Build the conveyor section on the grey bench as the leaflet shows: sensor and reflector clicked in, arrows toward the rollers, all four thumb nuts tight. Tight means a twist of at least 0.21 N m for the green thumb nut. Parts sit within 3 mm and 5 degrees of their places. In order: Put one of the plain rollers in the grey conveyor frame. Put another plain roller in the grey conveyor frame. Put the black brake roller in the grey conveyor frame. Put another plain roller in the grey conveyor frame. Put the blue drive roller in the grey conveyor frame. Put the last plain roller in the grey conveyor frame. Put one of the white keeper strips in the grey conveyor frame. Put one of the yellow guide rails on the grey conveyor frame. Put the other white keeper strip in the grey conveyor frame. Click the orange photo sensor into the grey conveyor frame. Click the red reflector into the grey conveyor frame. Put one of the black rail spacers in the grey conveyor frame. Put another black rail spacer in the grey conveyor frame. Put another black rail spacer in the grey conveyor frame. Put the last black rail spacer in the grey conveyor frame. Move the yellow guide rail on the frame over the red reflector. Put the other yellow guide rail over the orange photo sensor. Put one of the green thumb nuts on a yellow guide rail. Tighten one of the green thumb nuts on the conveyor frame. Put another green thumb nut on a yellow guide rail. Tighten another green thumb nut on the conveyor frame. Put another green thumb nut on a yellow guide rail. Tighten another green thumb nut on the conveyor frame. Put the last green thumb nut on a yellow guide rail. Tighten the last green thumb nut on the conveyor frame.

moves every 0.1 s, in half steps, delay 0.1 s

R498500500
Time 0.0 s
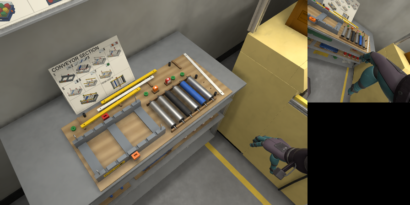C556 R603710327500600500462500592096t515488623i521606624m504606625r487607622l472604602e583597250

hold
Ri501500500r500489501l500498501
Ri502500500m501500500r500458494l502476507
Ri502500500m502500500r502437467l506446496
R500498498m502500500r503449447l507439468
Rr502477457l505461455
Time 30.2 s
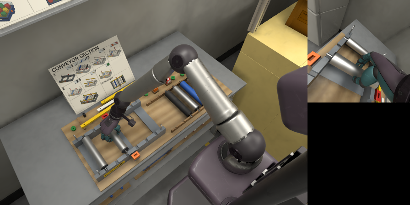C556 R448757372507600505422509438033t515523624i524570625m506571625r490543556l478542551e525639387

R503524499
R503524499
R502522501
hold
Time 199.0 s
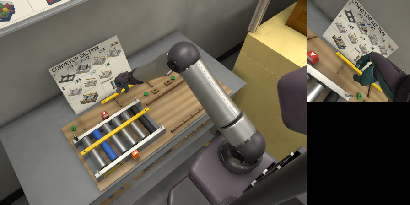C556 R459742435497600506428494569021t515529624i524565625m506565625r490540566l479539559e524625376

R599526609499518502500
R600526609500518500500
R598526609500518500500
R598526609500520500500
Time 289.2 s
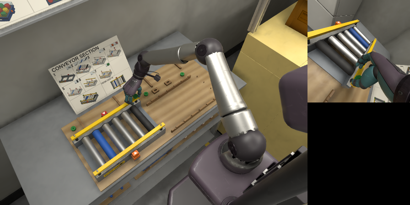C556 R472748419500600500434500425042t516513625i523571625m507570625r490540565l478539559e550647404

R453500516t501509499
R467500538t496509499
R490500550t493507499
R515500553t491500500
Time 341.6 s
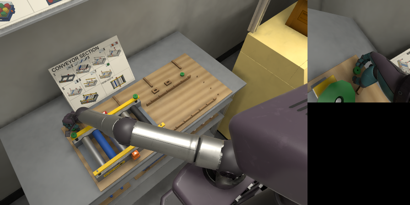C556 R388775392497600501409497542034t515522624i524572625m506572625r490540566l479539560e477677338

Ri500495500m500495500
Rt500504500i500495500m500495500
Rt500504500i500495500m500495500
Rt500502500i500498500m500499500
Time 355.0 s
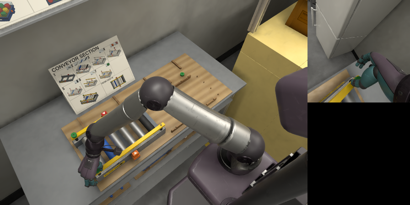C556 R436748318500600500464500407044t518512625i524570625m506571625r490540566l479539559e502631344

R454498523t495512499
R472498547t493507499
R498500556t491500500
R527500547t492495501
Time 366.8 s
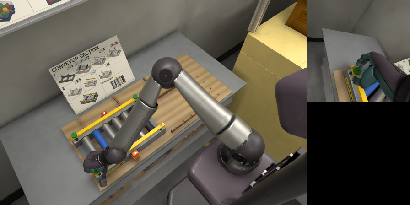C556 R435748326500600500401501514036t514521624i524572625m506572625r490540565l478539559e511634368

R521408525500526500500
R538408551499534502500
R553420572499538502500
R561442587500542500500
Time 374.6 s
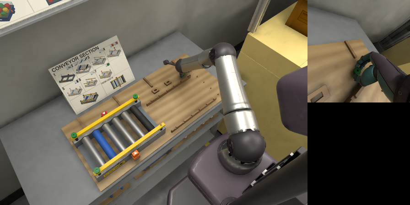C556 R543775489501600504535496594020t515530624i524565625m506564624r490540560l479540554e566658410

Rr500501497l500500498
R501494498
R501478498500498500500
R498456495500494500500r499501499l500501499
R494432480502482501500
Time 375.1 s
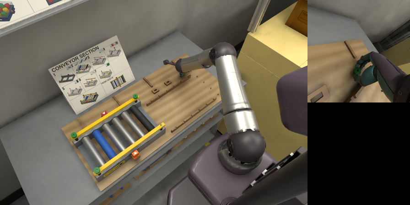C556 R543774489501600504534496594020t515530624i524565625m506564624r490541557l479540552e566657410

R488418459500472500500
R479412431500462500500r500502499l500501499
R472412408500456500500
R466418388499454502500e527392451
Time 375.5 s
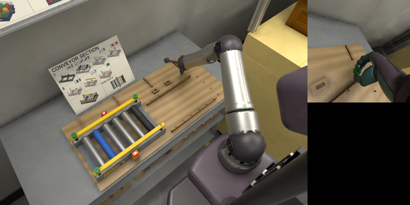C556 R541763484501600504522496597020t515530624i524565625m506564624r490542556l478541551e569645406

R462424377499454502500e532400449
R460430372497456501500e537410449
R459432369498454499500e536416446
R457432368498454499500e535422443
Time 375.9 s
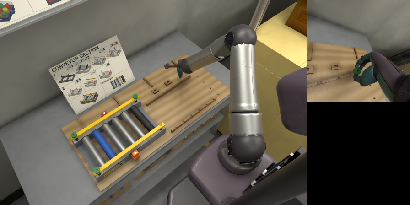C556 R535750466499600505498495600020t515530624i524565625m506564624r490543556l478542551e573628398

R457432368500454500500
R457432368500454500500
R458432366497456501500
R458434366497456501500
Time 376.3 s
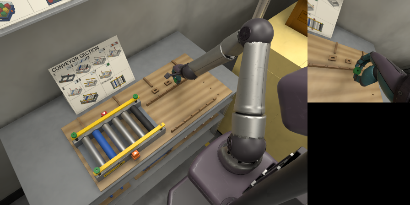C556 R528740445499600504473495596020t515530624i524565625m506564624r490543556l478542551e579615389

R458438366498456499500
R459444369500454500500
R458450371500452500500e519454434
R460458376498450499500e523466445
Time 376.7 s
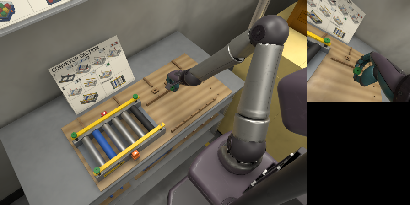C556 R521729425498600504450496587020t515530624i524565625m506564624r490543556l478542551e581605377

R464466382498450499500e523474454
R468476393498450499500e525484470
R471486401499450502500e526494486
R473496411499450502500e526506505
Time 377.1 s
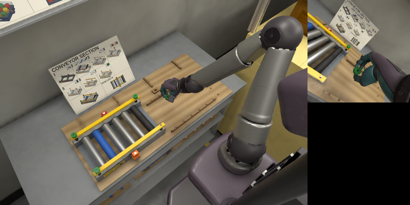C556 R515724405498600503429497570020t515530624i524565625m506564624r490543556l478542551e584600369

R474508418499450502500e524518524
R477526426499450502500t502512497i498491498m501496499e523536550
R478544433499452502500e520554571
R484564444500452500500e516576591
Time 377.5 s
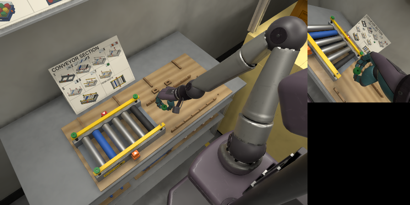C556 R510724392497600502412496548020t515530624i524565625m506564624r490543556l478542551e588602372

R488574459500456500500
R494566475500466500500
R498550486500476500500
R501534494
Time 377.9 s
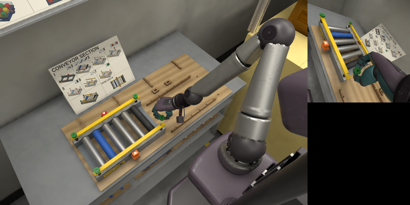C556 R508735385497600501403496525020t515529624i523564625m507564624r490543556l478542551e590614386

R500524496
hold
R501508498
hold
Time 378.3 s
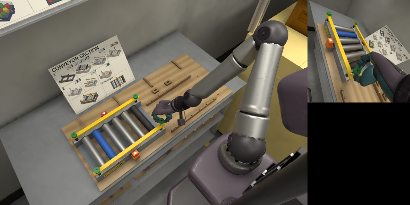C556 R508740384497600501402497520020t515529624i523564625m507564624r490543556l478542551e590619390

hold
hold
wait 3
R500510500495500502500
R500520500490500502500
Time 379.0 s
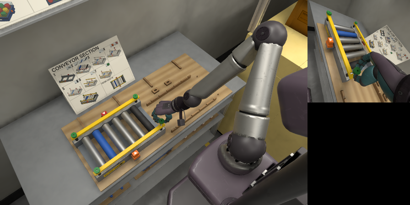C556 R508740384497600501402497520020t515529624i523564625m507564624r490543556l478542551e590620391

R499526502490500502500
R500524500
R501520498
R501516498499500502500
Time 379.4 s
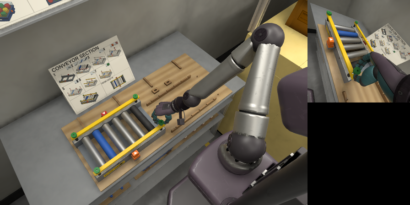C556 R507744384496600496402497520020t515529624i523564625m507564624r490543556l478542551e591624394

R501510498
hold
hold
hold
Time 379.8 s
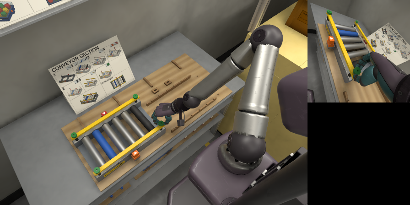C556 R507746384495600496402496520020t515529624i523564625m507564624r490543556l478542551e592627396

hold
R503504499t503519494i499488496m499493498l500500501
R503508499t503525491i498485495m499491497
R503510499
R501508498t502520493i498487496m500492497
Rt501507498i500496499m500498499
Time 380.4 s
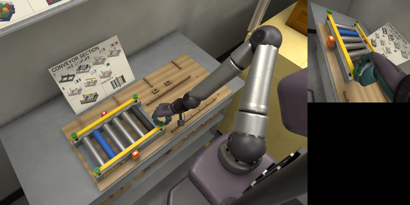C556 R507747384495600496402496520018t515530624i523564625m506563625r490543556l478542551e592628397

Rt500498500i500501500m500501500
Rt500497500i500503500m500504500
Rt500495500i500505500m500505500
Rt500495500i500506500m500507500r500498503l501498502
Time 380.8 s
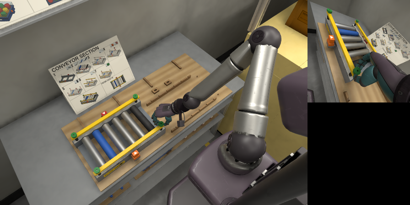C556 R507748384495600496402496520023t515527624i523566625m506565625r490543556l478542551e592629397

Ri500504500m500504501r500499503l500499503
Ri500501500r500498507l501498505
R497498497501500498500r500500504l500499503
R481496485505500494500r500500503
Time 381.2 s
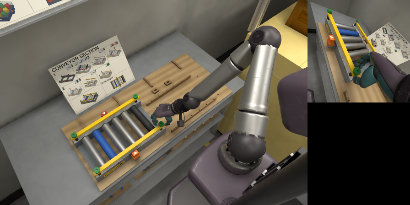C556 R507748384495600496402496520033t515523624i524571625m506571625r490541560l478540555e592629397

R462496474509500491500r500500502l500500502
R447496476509500491500r500500502
R442498491r500500502
R452498518t500504500r500500502l501500502
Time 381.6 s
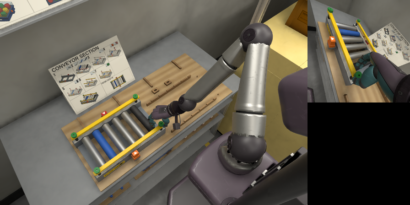C556 R503748381499600499402499520037t515519624i524571625m506570626r490541564l478540558e581625396

R467498538t499507500
R493498549t497508500r500499501
R518498552t494506500
R541500534t492502500
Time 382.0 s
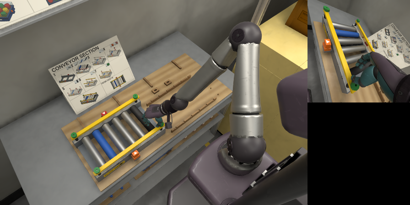C556 R496747385500600500402500520031t520525624i524571625m506570626r490541566l479539559e573624395

R555500514t493497500
R551500484t495494500
R538500460t498491501e536508503
R513502449t501491501
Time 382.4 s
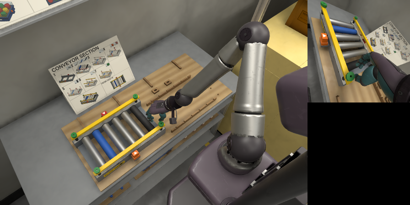C556 R503747389500600500402500520026t511530623i524571625m506570626r490540566l479539559e581624395

R487500448t504494501
R464500464t507497501
R452500485t509502501
R454500514t508507500
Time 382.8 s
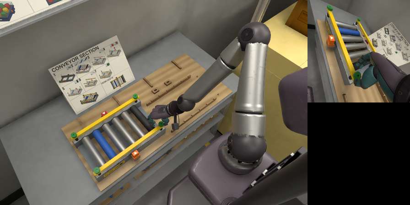C556 R503747382500600500402500520041t509515625i524571625m506570626r490540566l479539559e580624396

R465500537t505511499
R491500549t500512499
R516500551t496510499
R541500534t493505499
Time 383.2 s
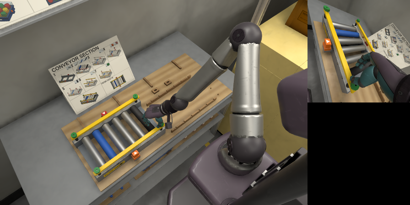C556 R496748385500600500402500520033t523523624i524571625m506570626r490540566l479539559e574624396

R555500514t491499500
R551500484t492494501
R540500461t495489502
R513502447t499487502
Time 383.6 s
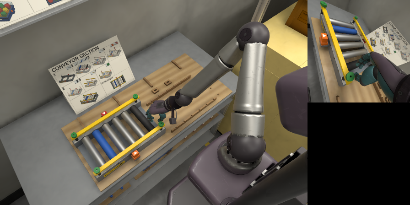C556 R502747389500600500402500520021t513534622i524571625m506570626r490540566l479539559e581624396

R487502446t504488502
R465502462t508493501
R450500484t510500501
R454500514t508505500
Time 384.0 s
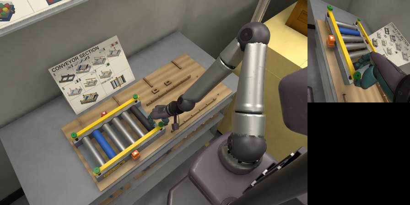C556 R503748382500600500402500520041t509514624i524571625m506570626r490540566l479539559e579624396

R466500535t505510500
R491500549t500512499
R516498551t496511499
R541500536t493506499
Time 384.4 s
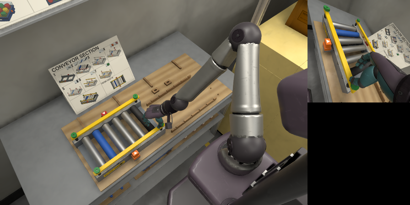C556 R496748384500600500402500520035t524520625i524571625m506570626r490540566l479539559e573624396

R555500514t491500500
R553502485t491495501e556510504
R543502465t493489503
R526502462t498486503
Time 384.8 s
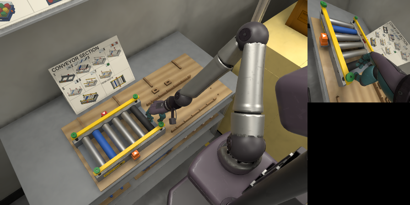C556 R502748389500600500402500520020t514535621i524571625m506570626r490540566l479539559e581624396

Rt503485503
Rt507491502
Rt506496501
Rt503502500
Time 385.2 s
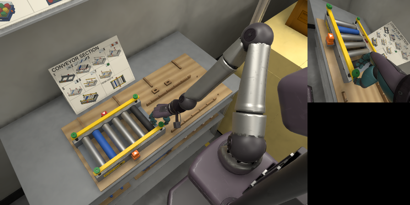C556 R505748384500600500402500520036t512519625i524571625m506570626r490540566l479539559e583625396

Rt502504499
Rt501504499
hold
R503498499t500503500
R503500499
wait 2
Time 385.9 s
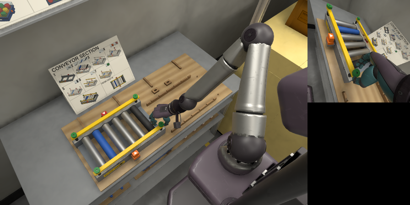C556 R506748384500600500402500520034t515522625i524571625m506570626r490540566l479539559e584625396

Rt500503499
hold
hold
R501498498
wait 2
R488498483t500503500
R476498471
R459498475
R450498490t502506499
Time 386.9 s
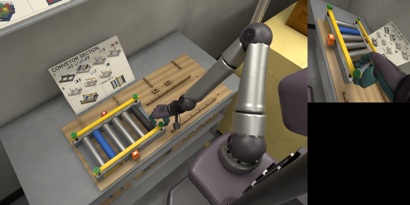C556 R505748383500600500402500520036t513520625i524571625m506570626r490540566l479539559e582625396

R453500516500500500500t502508499
R467500538t499509499
R493500549t497508499
R517498550t495504499
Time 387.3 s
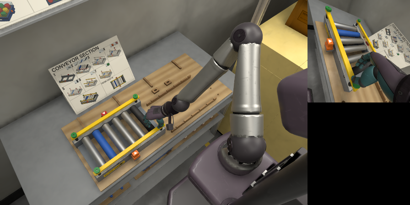C556 R497748383500600499402500520031t520524624i524571625m506570626r490540566l479539559e574625396

R540500534t494500500
R552500511t496496500
R549500480t497494501
R535500461t499493501
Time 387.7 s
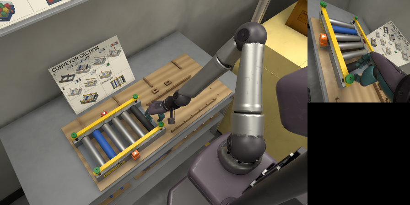C556 R501748389500600500402500520025t513530623i524571625m506570626r490540566l479539559e579625396

R511500448t501491502e504508506
R485500447t505492501
R459500459t507496501
R444500479t508501500
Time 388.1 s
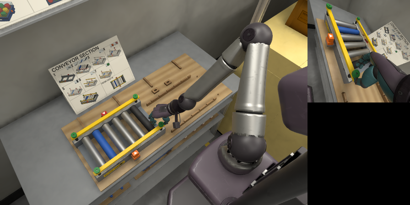C556 R504748384500600500402500520037t509519624i524571625m506570626r490540566l479539559e582626397

R441500513t507506500
R455500541t504509499
R489498557t500507499
R525498556
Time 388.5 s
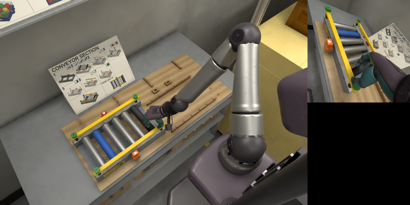C556 R496749383500600499402500520035t519520625i524571625m506570626r490540566l479539559e573625397

R551498532t497501500
R560498503t497499501
R553500476t496495501
R539500454t498492502
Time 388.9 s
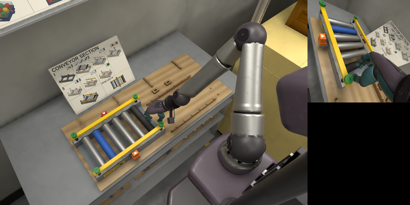C556 R501748390500600500402500520026t516530623i524571625m506570626r490540566l479539559e580625397

R510500445t501492502
R484500444t504494501
R459500459t506498500e451506506
R445500477t507502500
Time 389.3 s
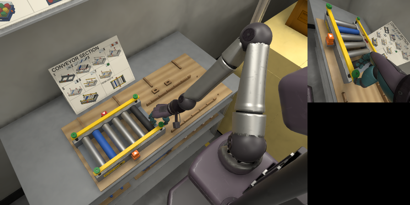C556 R504748384500600500402500520037t510518625i524571625m506570626r490540566l479539559e582625397

R442498511t506507500
R455498541t502508499
R490498555t500506499
R525498556t498505499
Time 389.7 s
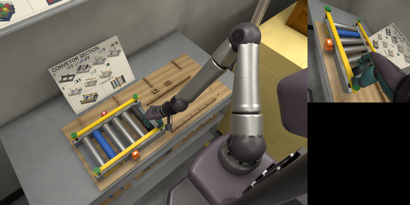C556 R496748383500600500402500520035t519520625i524571625m506570626r490540566l479539559e573626397

R550498530t497502500
R560498503t497499500
R552500473t497496501
R537500453t499492501
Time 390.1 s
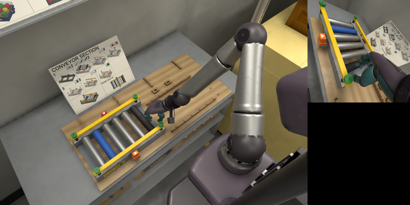C556 R501748390500600500402500520026t515530623i524571625m506570626r490540566l479539559e580625396

R510500445t501493501
R486500445t505493501e477508507
R459500459t507498501
R444500479t507503500
